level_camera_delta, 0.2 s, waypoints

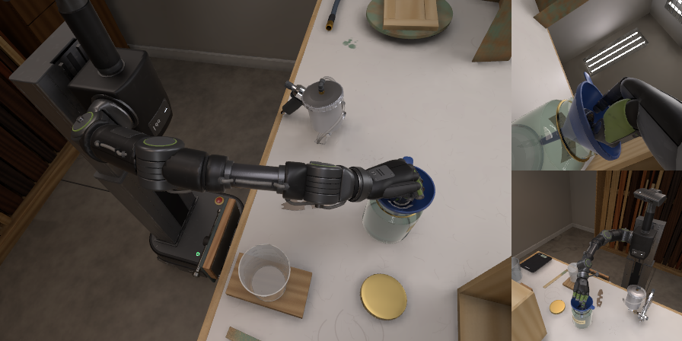R 237 612 334, 52 85 -10, 81 -46 37, 13, tips 16 31 113, 18 70 113, 7 50 71, -12 46 63, -26 44 58. Camera 1678, -10 83 55, 99 12 0

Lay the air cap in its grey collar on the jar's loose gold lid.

R504508502500500500499t500500501i499501500m500500499r500500500l500500500
